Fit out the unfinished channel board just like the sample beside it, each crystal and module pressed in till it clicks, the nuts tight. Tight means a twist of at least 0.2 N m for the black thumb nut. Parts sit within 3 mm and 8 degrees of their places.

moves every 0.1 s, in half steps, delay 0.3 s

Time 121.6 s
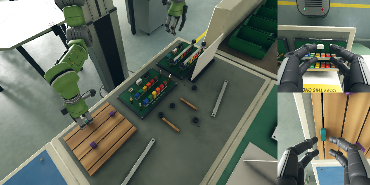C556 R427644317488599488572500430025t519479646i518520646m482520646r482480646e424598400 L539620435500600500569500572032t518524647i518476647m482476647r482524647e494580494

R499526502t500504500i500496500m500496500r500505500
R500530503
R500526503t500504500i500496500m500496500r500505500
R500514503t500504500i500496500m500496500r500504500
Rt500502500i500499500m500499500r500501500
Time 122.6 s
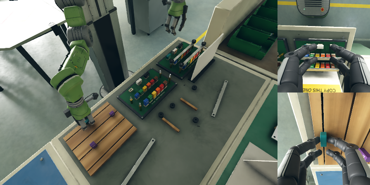C556 R427651317488598487571500430012t519486646i518514646m482513646r482488646e424599401 L539620435500600500569500572032t518524647i518476647m482476647r482524647e494580494

R567468560
R588476579t500514494i500480491m500486493r500514493
R599482588t500515493i500478489m500484491r500516491
R604486591t500517492i500476488m500482490r500518489
R604488591t500518491i500474487m500480489r500520488
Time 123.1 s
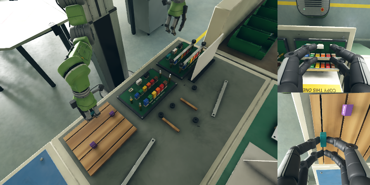C556 R434645323488598487572500430009t519487645i518512645m482506643r482495643e426600405 L539620435500600500569500572032t518524647i518476647m482476647r482524647e494580494

R602492587t500519491i500473486m500479489r500521488
R597494584i500474487m500480489r500520489
R583500573t499518491i500475487r500519489
R566506559t499517492i500476488m500482490r500518490
R538514535t500515493i500477489m500484491r500517491
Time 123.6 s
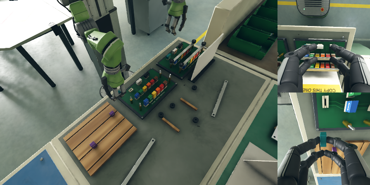C556 R463641348487598486572500430008t519488645i518511645m482506643r482495643e429601416 L540620435500600500569500572032t518524647i518476647m482476647r482524647e494580494

R516518515i500478489m500484492r500516491
R502512504t500514494i500479490m500485493r500515492
Rm500486493
Ri500480491r500514493
Rt500513494i500481491m500487493r500513493
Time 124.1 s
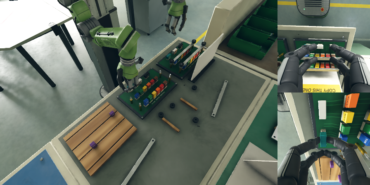C556 R475644358487598487571500430008t519488645i518512645m482506643r482495643e431602419 L540620435500600500569500572032t518524647i518476647m482476647r482524647e494580494

R500500503t500516492i500477489m500483491r500517491
R500508503501500498500t500526485i500464477m500470480r500530479
R499516502t500532479i500457468m500463471r500536471
R497516500r500537471
R500510500
R499510502i500456467
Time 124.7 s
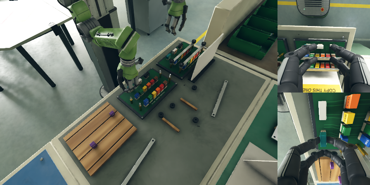C556 R475645358488598488571500430008t518488645i518511645m482506643r482496643e430602419 L540620435500600500569500572032t518524647i518476647m482476647r482524647e494580494

R499512502r500537471
R499516502
R499518502
R499520502
R499518502
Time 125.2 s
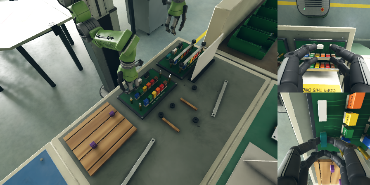C556 R475647358488599488571500430007t518489644i518512645m482505643r482496643e430603420 L539620436500600500569500572032t518524647i518476647m482476647r482524647e494580494

R499516502
hold
R499506502
R499496502
R499496502
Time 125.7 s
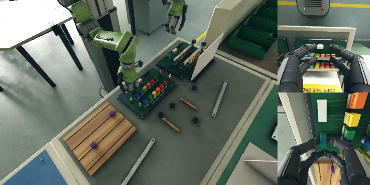C556 R475649358489599488572499430007t518489644i518511645m482505643r482496643e430603420 L539620436500600500569500572032t518524647i518476647m482476647r482524647e494580493

R499496502
hold
hold
R500498503t500517492i500475487m500479488r500521488
R499500502t500499500i500499500m500499500r500501500
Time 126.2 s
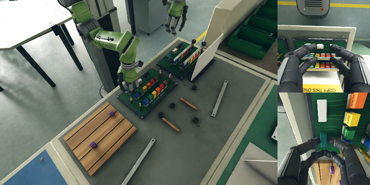C556 R475649358488599488572500430007t518489644i518511645m482505643r482496643e430603420 L540620435500600500569500572032t518524647i518476647m482476647r482524647e494580493

Ri500501500m500501500r500499500
Rt500499500i500501500m500501500r500499500
R499500502t500499499i500501499m500501499r500499499
R499496502t500498500i500502500m500502500r500498500
R499486502t500493500i500506500m500509501r500490501
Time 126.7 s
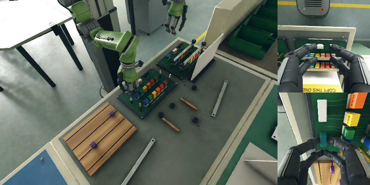C556 R475648358488599488572500430011t518487645i518513646m482507644r482494644e430603420 L540620435500600500569500572032t518524647i518476647m482476647r482524647e494580494

R499472502t500492501i500507501m500510502r500489502
R500450503t500495501i500505501m500510502r500489502
R500432500t500499502
R500426500m500504501r500496501
R499430502
